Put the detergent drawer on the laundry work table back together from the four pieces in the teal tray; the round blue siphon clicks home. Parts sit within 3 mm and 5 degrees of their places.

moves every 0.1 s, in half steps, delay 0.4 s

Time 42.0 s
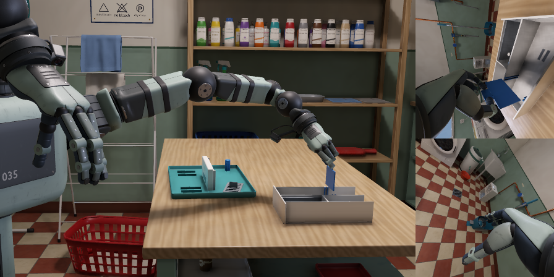C510 R460535387500600500584500445081t513490603i518589604m503590605r489590602e372489400 L582578553560580504495499600012t514478591i515444591m505462554r491467550e495524561

hold
hold
hold
hold
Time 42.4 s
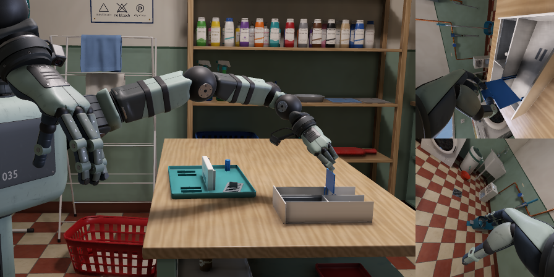C510 R460535387500600500584500445081t513490603i518589604m503590605r489590602e372489400 L582579553560580504495499600012t514478591i515444591m505462554r491467550e495524561

hold
L494500499
L494502499502498499500
hold
L497500499
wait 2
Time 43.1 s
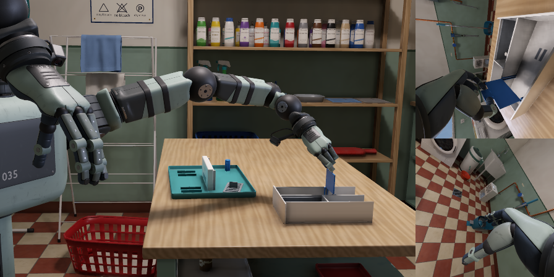C510 R460535387500600500584500445081t513490603i518589604m503590605r489590602e372489400 L582580553560580504494499600012t514478591i515444591m505462554r491467550e495524560

hold
hold
hold
L497496499
L497494499
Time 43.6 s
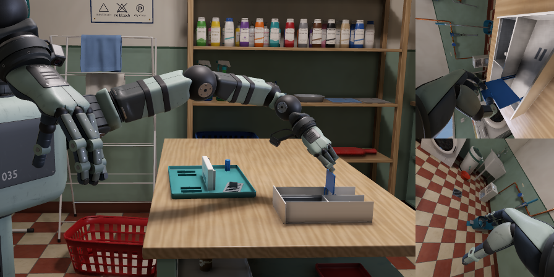C510 R460535387500600500584500445081t513490603i518589604m503590605r489590602e372489400 L582580553560580505494498600012t514478591i515444591m505462554r491467550e495524560

hold
L496494498499500498500
hold
hold
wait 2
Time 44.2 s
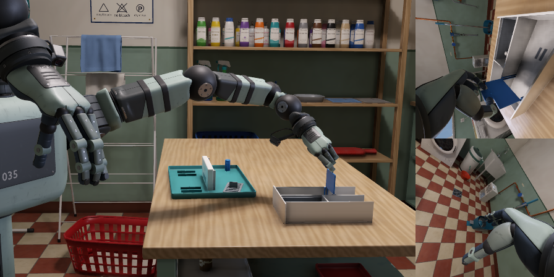C510 R460535387500600500584500445081t513490603i518589604m503590605r489590602e372489400 L582579553560580505494499600012t514478591i515444592m505462554r491467550e495523560

hold
L496498500
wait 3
L496500498
L496504498
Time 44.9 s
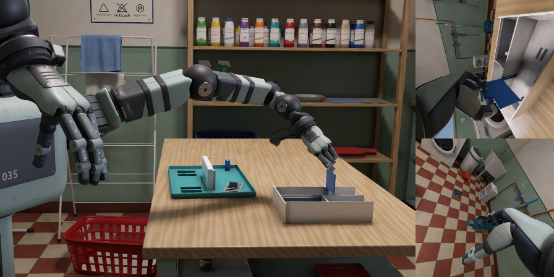C510 R460535387500600500584500445081t513490603i518589604m503590605r489590602e372489400 L582579553560580505494499600012t514478591i515444592m505462554r491467550e495523560

hold
hold
hold
hold
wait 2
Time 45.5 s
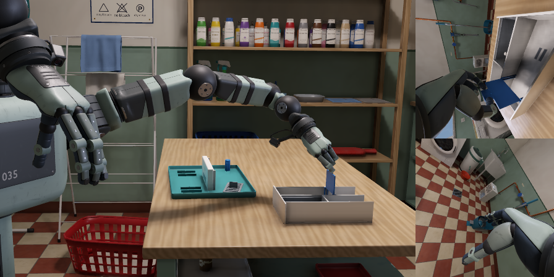C510 R460535387500600500584500445081t513490603i518589604m503590605r489590602e372489400 L582580553560580505494499600012t514478591i515444592m505462554r491467550e495523560

L497504499
L496512500
L496518500
L496522498
L496522498
L497522499
L496522500
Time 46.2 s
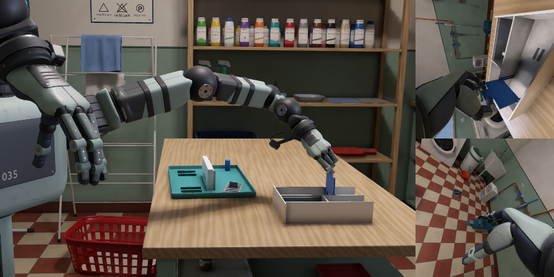C510 R460535387500600500584500445081t513490603i518589604m503590605r489590602e372489400 L582583553560580505494499600012t514478591i515444592m505462554r491467550e496524560

L497522499
L496518498
L497514499
L497510499
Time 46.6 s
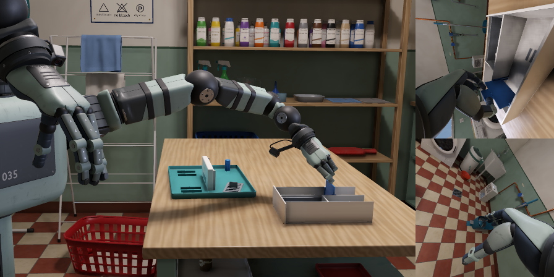C510 R460535387500600500584500445081t513490603i518589604m503590605r489590602e372489400 L582588553560580505494499600012t514478591i515444592m505462554r491467550e497527560

L496504500
hold
L496498498
hold
